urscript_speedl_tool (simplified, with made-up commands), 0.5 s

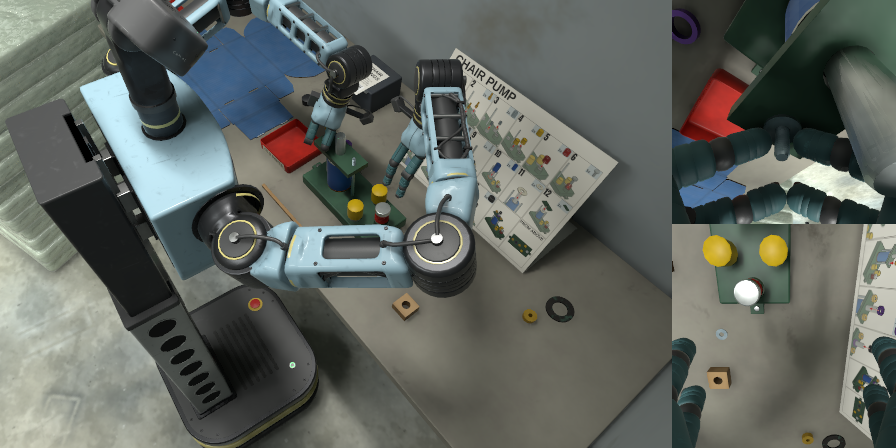R 164 778 646, 0 100 0, 79 0 62, 112, tips 19 -66 131, 19 66 131, -19 65 131, -19 -65 131. L -40 859 805, -30 95 7, -21 0 -98, 11, tips 19 13 109, 19 -15 109, -19 -6 107, -19 10 107. Base. Camera 999, 0 83 55, 100 0 0

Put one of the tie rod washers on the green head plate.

right: speedl(in_tool([-0.018, -0.031, 0.033, 0.00, 0.00, 0.00]), a=5)
right: rq_move(66)
right: set_thumb([0.000, 0.039, 0.002])
right: set_index([0.000, -0.038, 0.002])
right: set_middle([0.000, -0.038, 0.002])
right: set_ring([0.000, 0.038, 0.002])
left: speedl(in_tool([0.000, 0.000, 0.000, 0.00, 0.00, 0.00]), a=5)
left: rq_move(213)
left: set_thumb([0.000, 0.015, 0.004])
left: set_index([0.000, -0.018, 0.004])
left: set_middle([0.000, -0.010, 0.000])
left: set_ring([0.000, 0.010, 0.000])
set_base([0.000, 0.000, 0.000])
